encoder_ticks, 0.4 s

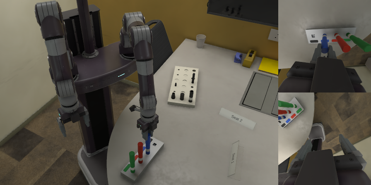R joints 15 4 27 118 0 30 -15, 343 -264 317, 0 0 -100, 0 -100 0, 94. L joints -21 38 34 83 1 25 30, 441 40 167, 0 -1 -100, 16 -99 1, 24. Torso joints 809. Base. Camera 1148 -443 1184, -64 40 -65, 54 84 -1
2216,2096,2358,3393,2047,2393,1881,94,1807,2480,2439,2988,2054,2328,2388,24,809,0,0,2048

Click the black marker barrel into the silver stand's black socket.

2216,2095,2359,3394,2047,2392,1881,94,1805,2481,2438,2987,2041,2332,2402,42,809,0,0,2048
